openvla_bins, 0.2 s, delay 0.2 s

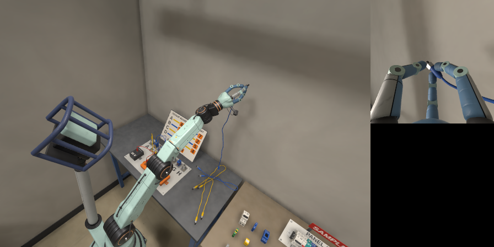R 308 -185 903, 83 -56 -1, -5 -8 100, 18, tips 0 -23 146, 13 6 146, -12 8 147. Base. Camera 1191, 7 -77 -64

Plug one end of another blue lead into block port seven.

128 128 128 128 128 128 5 128 128 128 128 128 128 128 128 128 128 128 128
